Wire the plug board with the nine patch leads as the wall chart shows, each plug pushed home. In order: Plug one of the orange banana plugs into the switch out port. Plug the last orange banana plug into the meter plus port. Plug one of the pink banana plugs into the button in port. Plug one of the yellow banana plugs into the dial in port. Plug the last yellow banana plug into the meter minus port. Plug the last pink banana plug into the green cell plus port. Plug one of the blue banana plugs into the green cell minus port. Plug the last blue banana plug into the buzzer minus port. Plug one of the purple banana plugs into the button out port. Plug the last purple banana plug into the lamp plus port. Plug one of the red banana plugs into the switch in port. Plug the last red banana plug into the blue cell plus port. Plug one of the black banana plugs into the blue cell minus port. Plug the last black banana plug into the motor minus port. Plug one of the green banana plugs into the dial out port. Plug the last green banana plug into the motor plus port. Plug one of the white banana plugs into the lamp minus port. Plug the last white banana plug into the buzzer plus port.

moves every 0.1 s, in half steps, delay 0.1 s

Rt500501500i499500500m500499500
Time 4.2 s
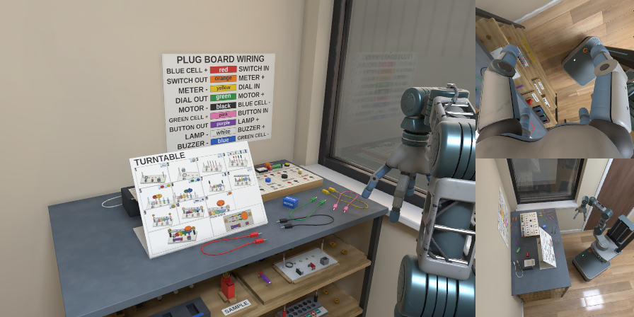C519 R609600452500600500441500419160t500407658i593500658m500593658r407500658e594544384

Rt500509501i498500500m500498500
Rt500531507i480500506m500480506
Rt500537506i480500506m500480506
Rt500537503i479500505m500479505
Rt500536497i479500503m500479503
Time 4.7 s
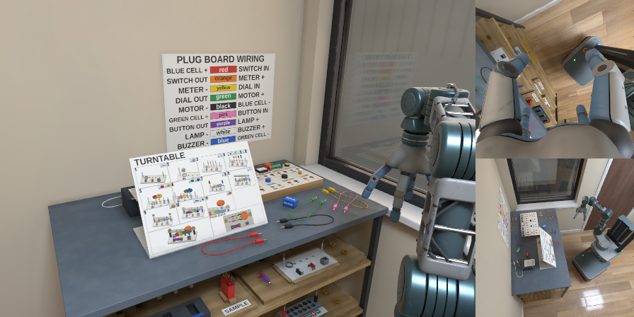C519 R609600452500600500441500419128t500433663i580500662m500580662r407500658e594544384

Rt500531494i479500502m500479502
Rt500521494i479500501m500479501
Ri479500500m500479500
Ri479500498m500479498
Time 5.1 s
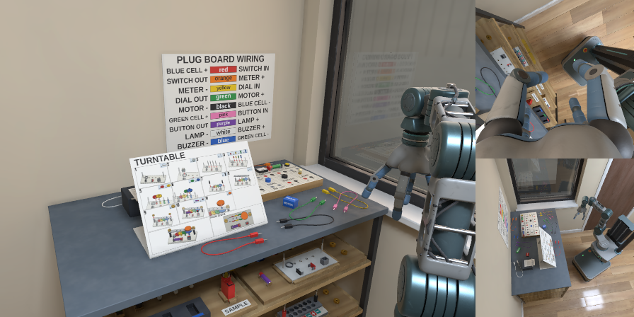C519 R609600452500600500441500419065t500473659i556500665m500556665r407500658e594544384

Rt500501500i482500498m500482498
Ri487500497m500487497
Ri491500497m500491497
Ri494500497m500494497
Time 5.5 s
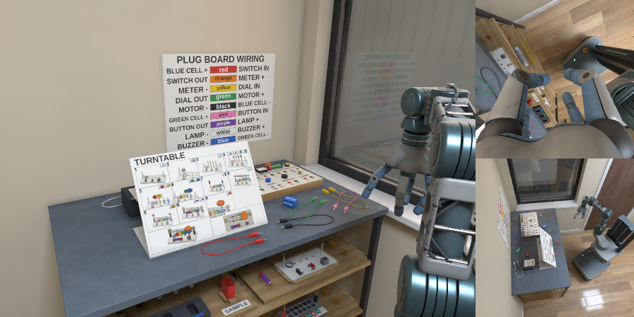C519 R609600452500600500441500419040t500476658i534500663m500534663r407500658e594544384

R500494500i494500497m500494497
R500480500i494500497m500494497e500482500
R500464500i495500497m500495497e500464500
R500452500i497500498m500497498e500454500
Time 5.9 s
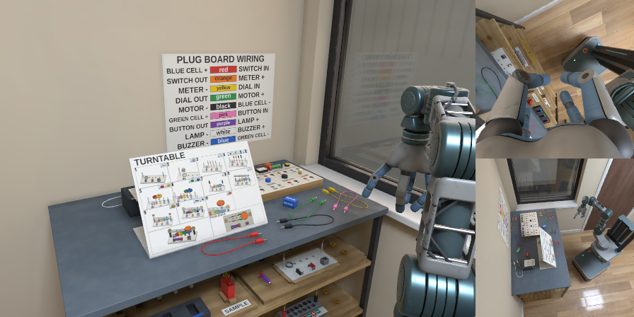C519 R609599452500600500441500419032t500476658i527500660m500527660r407500658e594543384

R500454500e500454500
R498464501e503462501
R500482500e503480501
hold
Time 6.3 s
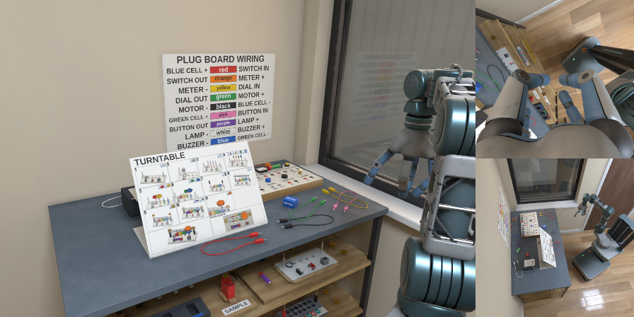C519 R609589452500600500441500419029t500476658i524500658m500524658r407500658e594533384

hold
hold
hold
B502500498
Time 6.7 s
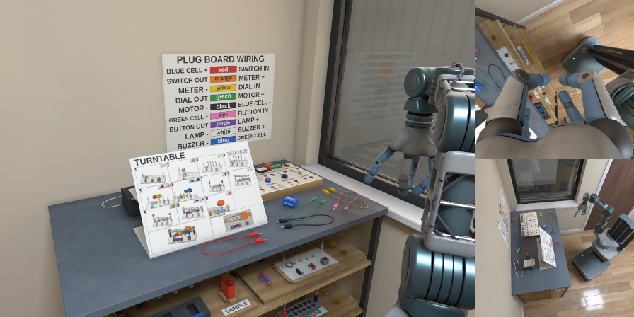C519 R609589452500600500441500419029t500476658i524500658m500524658r407500658e594533384

B510500491
B522500479
B535499466
R498500501 B545498456
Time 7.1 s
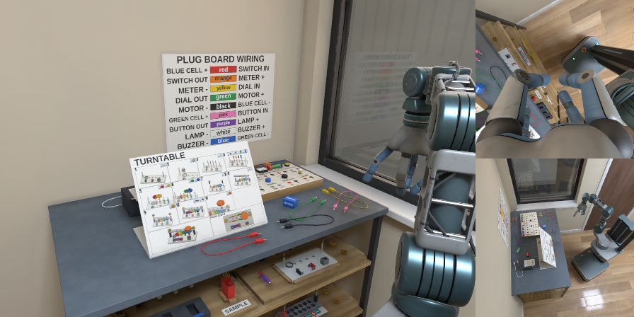C519 R608589455500600500438500421029t500476658i524500658m500524658r407500658e591533387

B553497449
B559497445
B563497443
B563497443
